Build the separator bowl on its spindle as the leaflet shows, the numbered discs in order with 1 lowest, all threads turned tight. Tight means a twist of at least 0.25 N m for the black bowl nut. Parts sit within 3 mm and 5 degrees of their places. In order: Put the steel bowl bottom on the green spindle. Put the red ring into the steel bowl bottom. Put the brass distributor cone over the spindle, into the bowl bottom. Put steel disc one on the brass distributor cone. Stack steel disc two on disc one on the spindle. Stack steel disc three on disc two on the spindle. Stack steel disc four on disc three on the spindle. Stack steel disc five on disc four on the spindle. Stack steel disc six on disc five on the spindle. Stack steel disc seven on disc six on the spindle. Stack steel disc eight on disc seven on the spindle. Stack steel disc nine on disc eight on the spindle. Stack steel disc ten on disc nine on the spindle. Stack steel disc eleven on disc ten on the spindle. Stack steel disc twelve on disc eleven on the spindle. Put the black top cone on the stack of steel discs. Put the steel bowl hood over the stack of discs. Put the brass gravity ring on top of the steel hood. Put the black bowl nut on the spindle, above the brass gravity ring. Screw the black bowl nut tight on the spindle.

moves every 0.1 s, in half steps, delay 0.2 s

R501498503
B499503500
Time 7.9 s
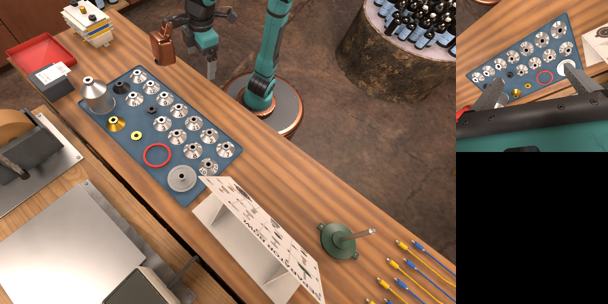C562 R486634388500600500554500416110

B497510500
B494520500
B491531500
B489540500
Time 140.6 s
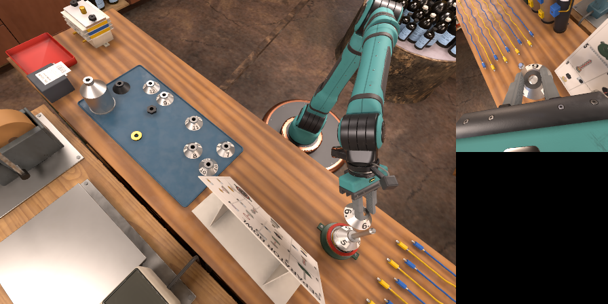C562 R603653283531571437410500456031

R524538485500500500500
R509528498
hold
hold
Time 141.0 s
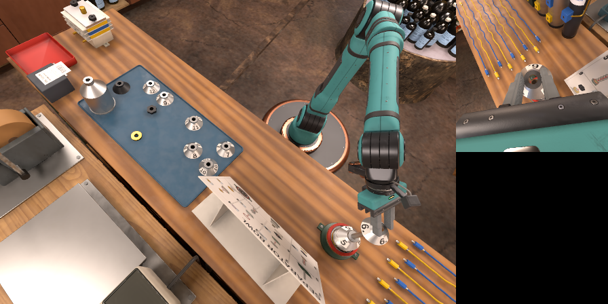C562 R613658276532571437410500455031

hold
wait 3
R499496506
hold
hold
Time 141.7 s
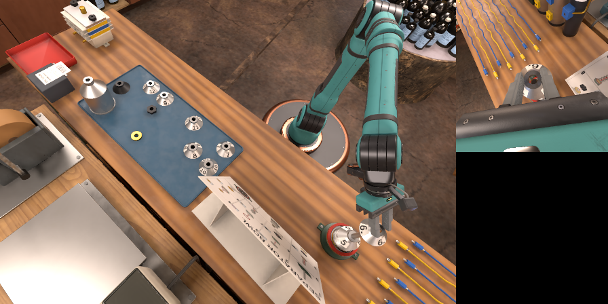C562 R613660275532571437410500455031

hold
hold
R502510502
R503522503500500502500
R501528504
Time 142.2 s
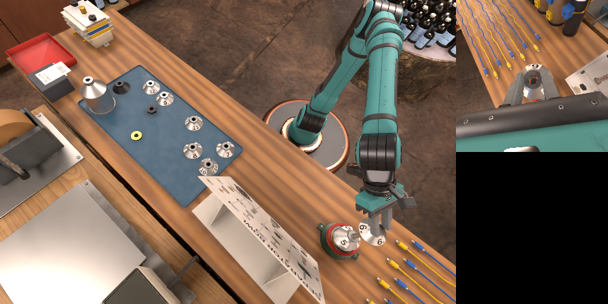C562 R613660276532571437410500455031

R501524506
R498522508
R499520506
R499514504
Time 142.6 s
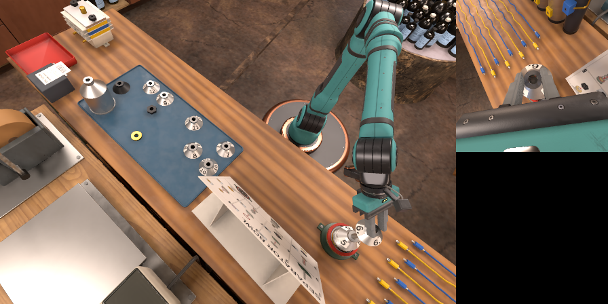C562 R613665276531571437410500455031

R499504506502500500500
hold
hold
hold
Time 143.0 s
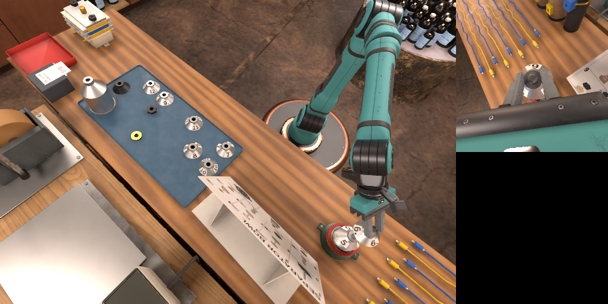C562 R613668276531571437410500455031

R501512504507500504500
R502530502511500506500
R502554500513500507500
R502570500509500504500
R502588500
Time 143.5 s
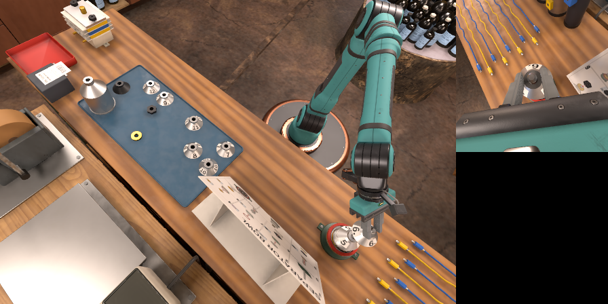C562 R613671276530574440410500455031

R502594500
R502576502
R501546504
R501520504
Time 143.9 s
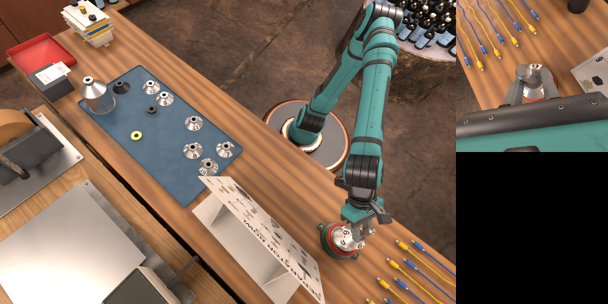C562 R613686276529576442410500456031

hold
R500500502
R500500502502500500500
hold
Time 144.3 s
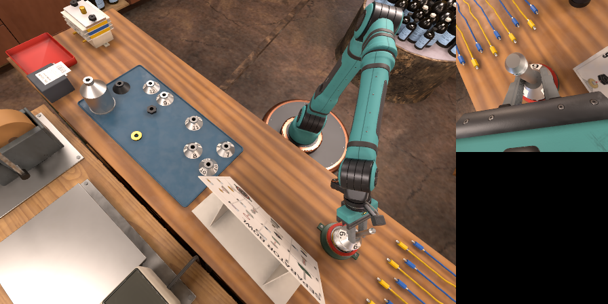C562 R613690276529576442410500456031

hold
hold
R500496502500500500500
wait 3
R502498502500500500523
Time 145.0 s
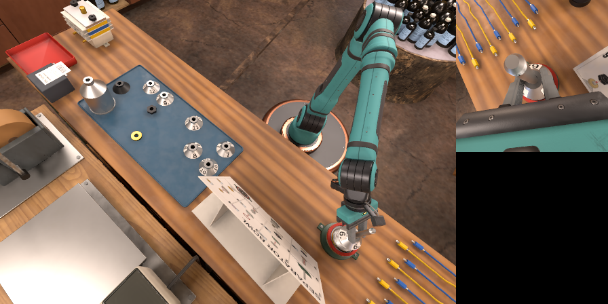C562 R613690276529576442410501456031

hold
hold
hold
R496496511
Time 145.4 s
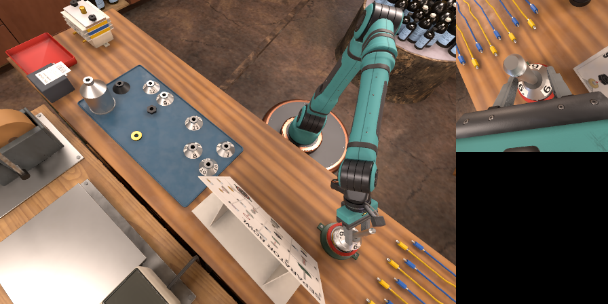C562 R613690275529577443410501456054

R486494530500500502500
R471492555
R450490582
R429492597
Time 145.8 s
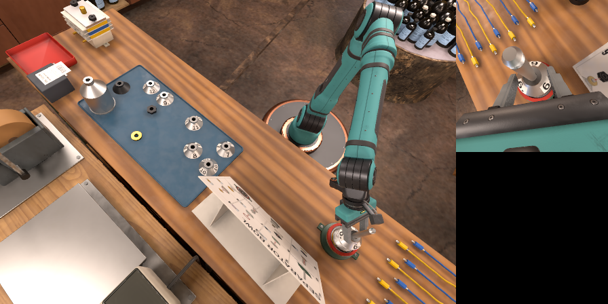C562 R612690278529577443410500455054

R412498600
R403506594
R396510588
R392512586
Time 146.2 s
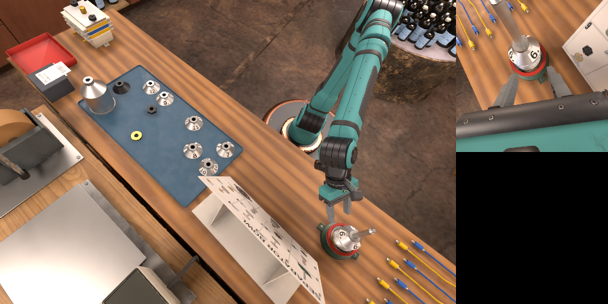C562 R600689293529576442410500455054

R392512585
R392512587
R392512587500500500500
R392512585
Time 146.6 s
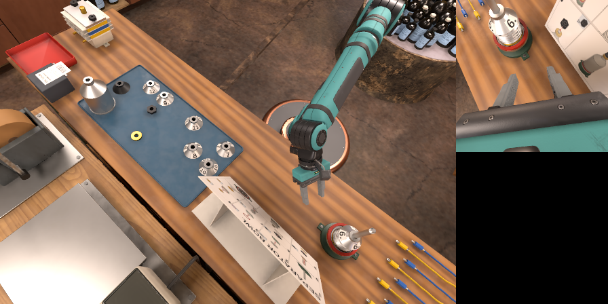C562 R582692308529576442411500455054

R392512585
R392514585
R392514585
R392512585502498502500
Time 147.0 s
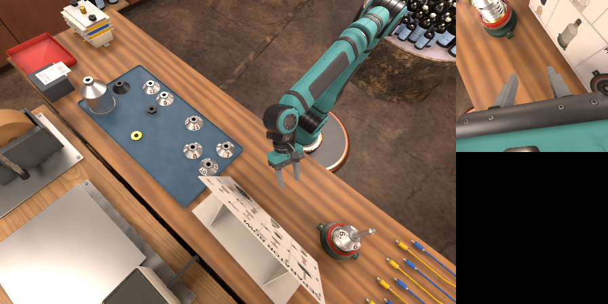C562 R563694322529576442411500455054

R392512585
R392514585
R391514584500500500500
R393514587
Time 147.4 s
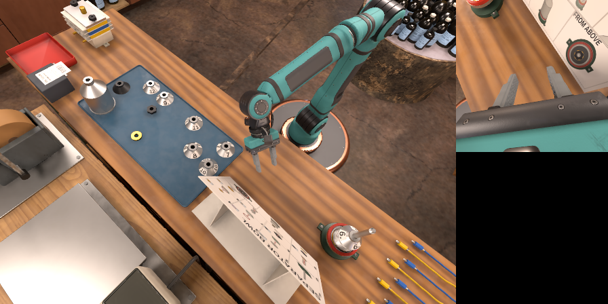C562 R545696336529576442411500454054

R391514584
R395516583
R400522578
R415528566
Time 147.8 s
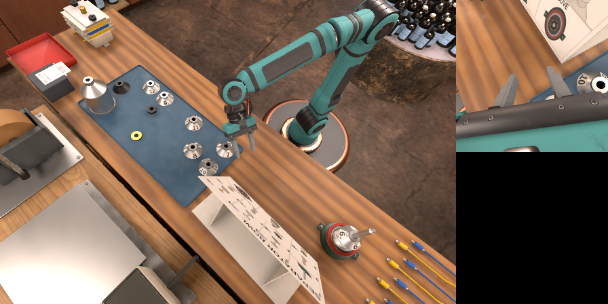C562 R527699351530576442411500454054

R442536545
R468536526
hold
hold
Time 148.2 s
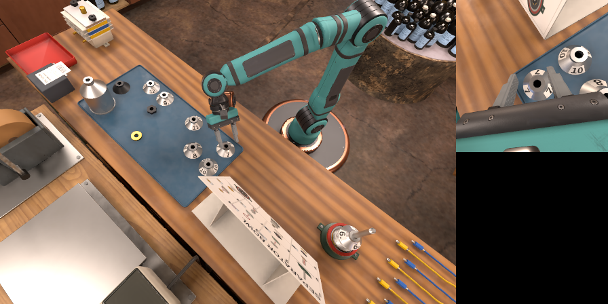C562 R513704361530576442411500454054

hold
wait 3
R503500496
hold
hold
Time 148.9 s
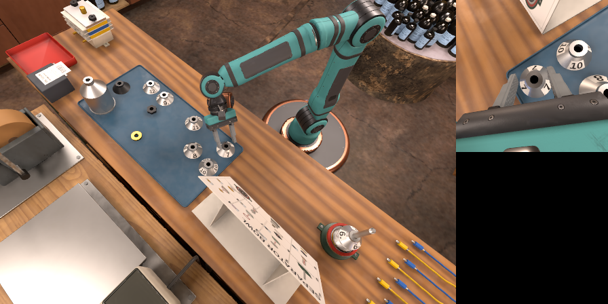C562 R512706362530576442411500454054

hold
R502506500
R502514500
R502520500
R500520500
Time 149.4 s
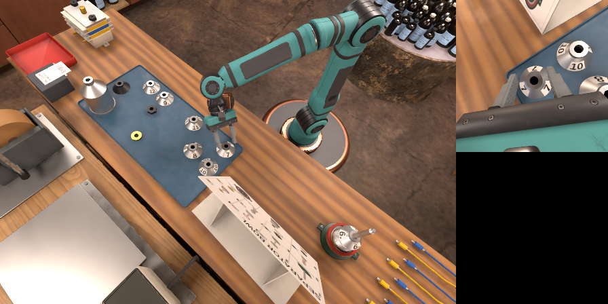C562 R512707361530576442411500454054

hold
hold
hold
R502498500500498500460
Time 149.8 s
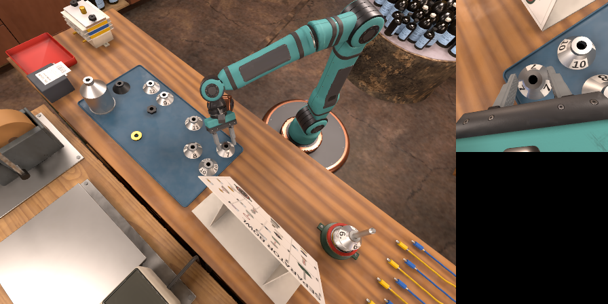C562 R512710361530576442411500454054

R502498500500498500460
R502498500500500500460
R502498500500500500490
R504494501500500500490
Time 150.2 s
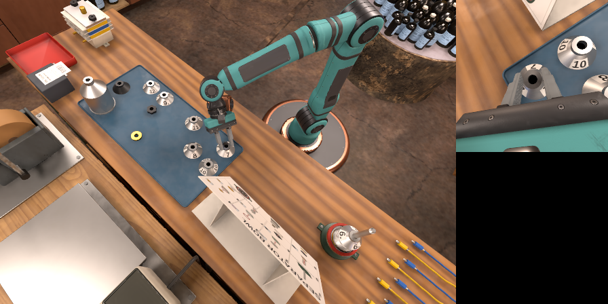C562 R512710361530576443411500454031

R504476501500500500490
R507450497
R520420484
R539404469
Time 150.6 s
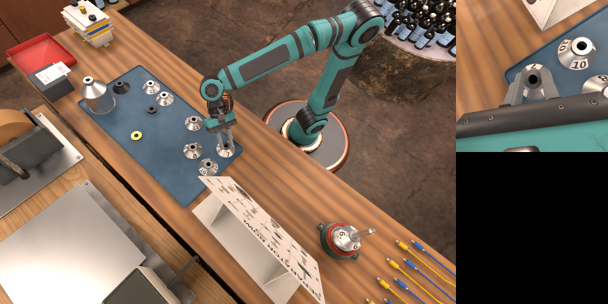C562 R512709361530576443411500454030

R564408450498500500500
R581422433
R593438423
R596446420496500499500
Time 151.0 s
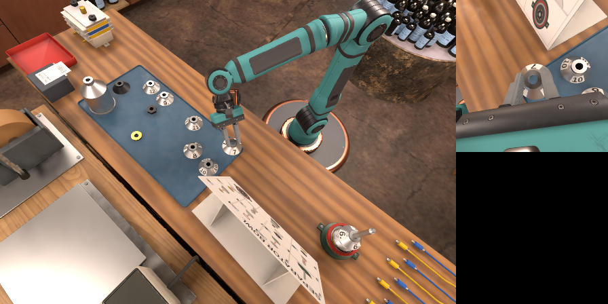C562 R519694356530576443411500454030

R598448420
R598448420496500497500
R600448420496500497500
R598448420
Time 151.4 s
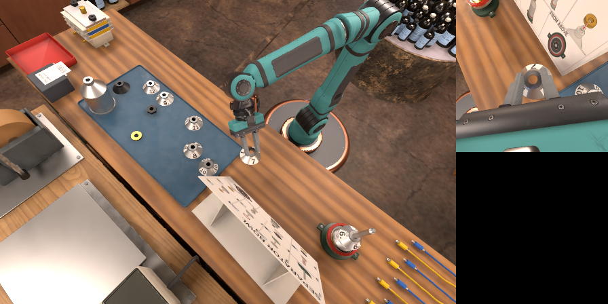C562 R535685342530576442411500454030

R598448420496500499500
R599448419496500499500
R599448418
R599450418496502497500
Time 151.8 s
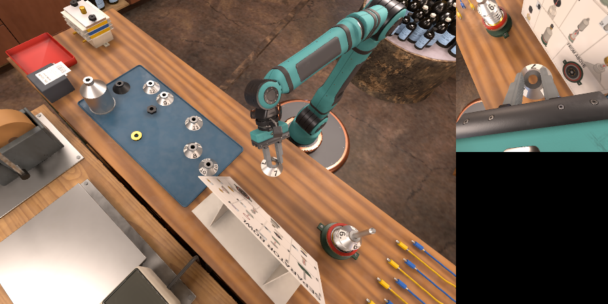C562 R552677328530575441411500454030

R598450420
R598448420495500497500
R598448420
R596448420
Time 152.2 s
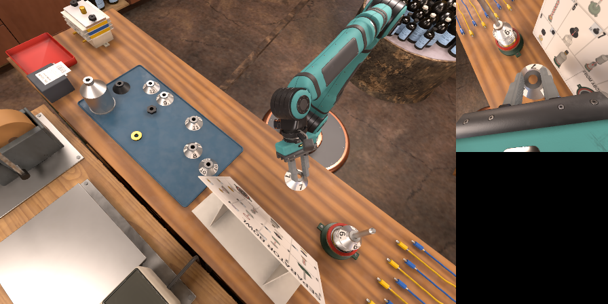C562 R568668314530574440411500455030

R597448420496500499500
R599450419
R601454419496500499500
R601462417496500497500
